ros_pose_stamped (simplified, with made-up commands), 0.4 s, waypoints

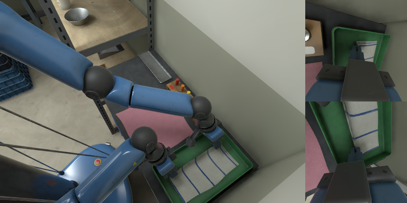R 443 -181 27, 30 -37 -88, 9 -91 41, 4. L 647 -148 26, 32 -38 -87, 8 -90 43, 4. Base. Camera 340 -272 695, 19 51 -84, 93 -37 -1
right_pose: {position: {x: 0.4431, y: -0.1808, z: 0.0274}, orientation: {x: 0.967, y: 0.077, z: 0.138, w: 0.200}}
right_gripper: {position: 0.0035}
left_pose: {position: {x: 0.6467, y: -0.1485, z: 0.0261}, orientation: {x: 0.963, y: 0.075, z: 0.152, w: 0.211}}
left_gripper: {position: 0.0037}
base: {forward: 0.0000, left: 0.0000, turn_left: 0.000}

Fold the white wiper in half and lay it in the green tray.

right_pose: {position: {x: 0.4426, y: -0.1806, z: 0.0271}, orientation: {x: 0.967, y: 0.077, z: 0.137, w: 0.200}}
right_gripper: {position: 0.0143}
left_pose: {position: {x: 0.6470, y: -0.1483, z: 0.0265}, orientation: {x: 0.963, y: 0.075, z: 0.153, w: 0.211}}
left_gripper: {position: 0.0147}
base: {forward: 0.0000, left: -0.0001, turn_left: 0.000}
